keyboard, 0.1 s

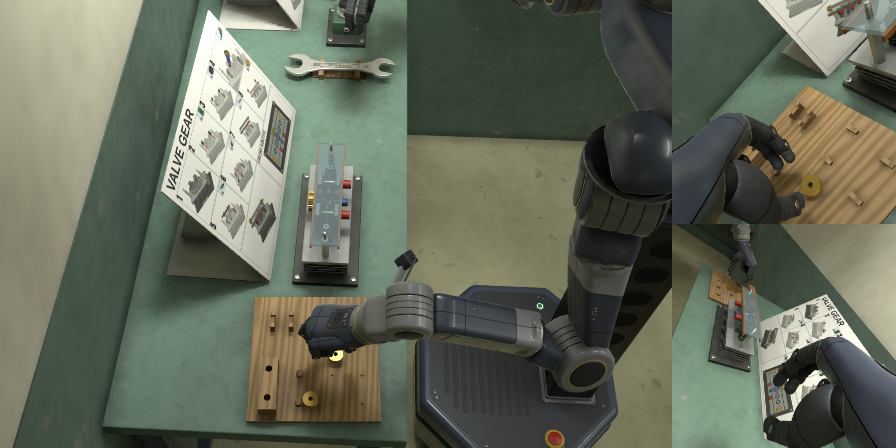R 46 994 1145, -13 96 -26, -41 -29 -86, 32, tips 15 24 124, 24 70 125, 6 70 125, -10 40 66, -21 39 59. L -5 1140 540, 0 100 1, 95 0 -31, 31, tips 15 -24 125, 24 -70 126, 6 -70 125, -10 -40 66, -21 -39 59. Base. Camera 1217, 0 83 56, 100 0 0

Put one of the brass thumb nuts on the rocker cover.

L> f6 x1
